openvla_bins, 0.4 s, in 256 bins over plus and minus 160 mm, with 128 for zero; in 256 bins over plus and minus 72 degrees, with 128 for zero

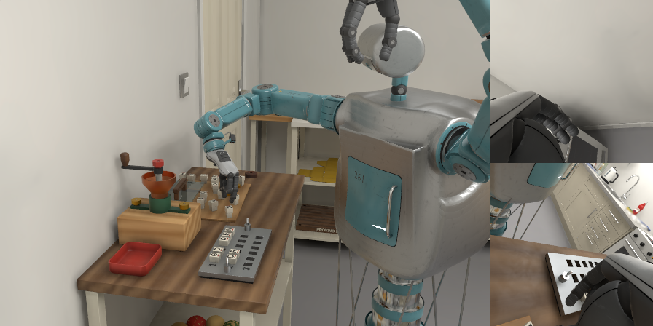R -50 98 1462, -1 96 29, 48 26 -83, 17, tips 15 25 125, 15 70 125, 7 44 74. L 194 -171 763, -1 95 30, 88 -13 45, 45, tips 15 -17 124, 21 -77 125, 4 -77 125. Base. Camera 1471, 1 -95 -30

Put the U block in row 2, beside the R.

129 134 150 128 147 134 45 128 128 128 128 128 128 128 128 128 128 128 128 128 128 128 119 128 128 128 128 128 128 128 128 128 128 128 128
